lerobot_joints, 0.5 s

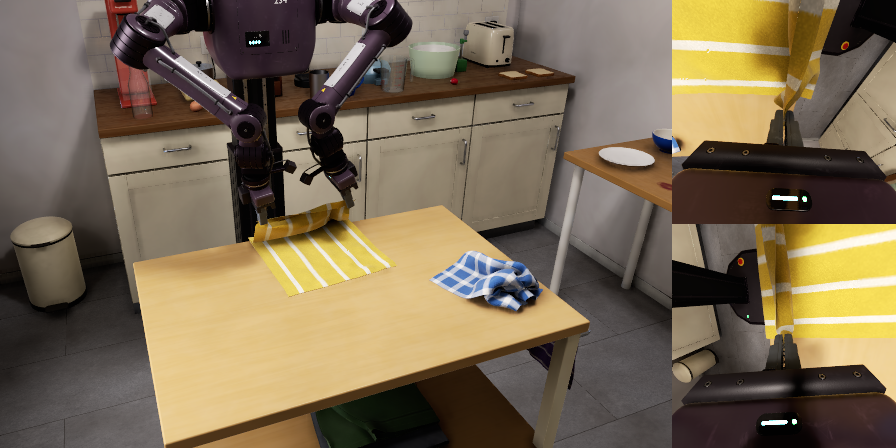R joints 88 28 -126 93 -53 13 62, 396 -118 911, -25 13 -96, 97 6 -25, 2. L joints 90 4 -134 90 -68 7 87, 381 128 906, -14 36 -92, -99 -6 13, 3. Torso joints 880. Base. Camera 1693 -447 1597, -82 34 -47, 38 93 0
{"right_j1.pos": 87.9, "right_j2.pos": 27.7, "right_j3.pos": -125.9, "right_j4.pos": 93.2, "right_j5.pos": -52.6, "right_j6.pos": 12.6, "right_j7.pos": 62.3, "right_grip.pos": 2, "left_j1.pos": 90.3, "left_j2.pos": 3.8, "left_j3.pos": -133.9, "left_j4.pos": 89.6, "left_j5.pos": -67.6, "left_j6.pos": 6.8, "left_j7.pos": 86.5, "left_grip.pos": 3, "t1.pos": 880.1, "forward.pos": 0.0, "left.pos": 0.0, "turn_left.pos": 0.0}

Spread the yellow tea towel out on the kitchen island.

{"right_j1.pos": 80.8, "right_j2.pos": 19.5, "right_j3.pos": -125.6, "right_j4.pos": 73.3, "right_j5.pos": -54.8, "right_j6.pos": 21.0, "right_j7.pos": 53.3, "right_grip.pos": 0, "left_j1.pos": 82.5, "left_j2.pos": 2.4, "left_j3.pos": -132.9, "left_j4.pos": 75.1, "left_j5.pos": -68.0, "left_j6.pos": 7.6, "left_j7.pos": 77.3, "left_grip.pos": 5, "t1.pos": 879.5, "forward.pos": 0.0, "left.pos": -0.1, "turn_left.pos": 0.0}
